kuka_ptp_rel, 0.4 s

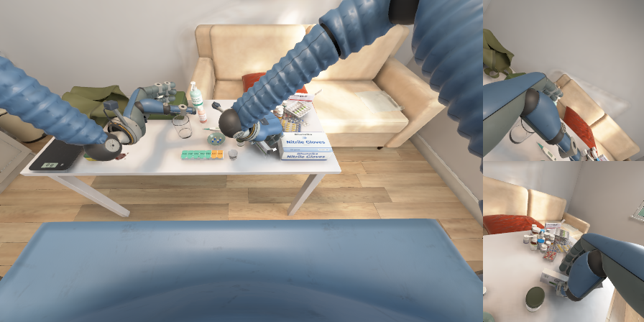R joints 109 3 48 110 70 87 -7, 633 -87 55, 30 0 -95, 48 -86 15, 36, tips 27 46 198, 37 107 199, 7 108 199, -22 108 194. L joints 128 29 2 131 -34 75 61, 675 239 231, 57 -79 -23, -81 -58 -3, 154, tips 26 17 196, 37 -167 199, 7 -168 200, -22 -169 194. Torso joints 155. Camera 93 2 610, 59 -1 -81, -1 -100 0

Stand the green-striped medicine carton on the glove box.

R: PTP_REL {A1 -1.25, A2 -0.08, A3 -0.21, A4 -0.53, A5 -0.94, A6 0.17, A7 0.34}
R: GRIP(37.7)
R: SET_thumb({thumb_x 0.1, thumb_y -1.8, thumb_z -0.1})
L: PTP_REL {A1 0.10, A2 0.01, A3 -0.03, A4 0.08, A5 0.01, A6 -0.01, A7 -0.02}
